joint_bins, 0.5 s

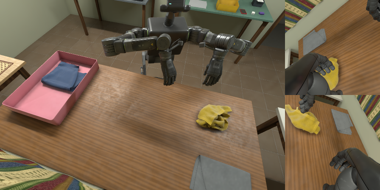R joints 120 34 -81 105 91 -87 51, 472 -70 252, -16 -6 -99, 91 38 -17, 46, tips 15 16 125, 21 77 125, 4 77 125, -12 77 122, -27 79 110. L joints 109 44 -67 106 86 -96 44, 488 160 252, -17 4 -99, -94 30 17, 52, tips 15 -13 125, 21 -80 125, 4 -81 125, -12 -81 121, -28 -83 109. Torso joints 186. Base. Camera 1011 -279 870, -57 7 -82, 9 100 2

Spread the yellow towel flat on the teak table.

128 129 128 129 128 128 128 122 128 128 128 128 128 128 128 128 128 128 128 128 128 128 128 128 128 128 129 128 128 129 138 128 128 128 128 128 128 128 128 128 128 128 128 128 128 128 128 174 225 163
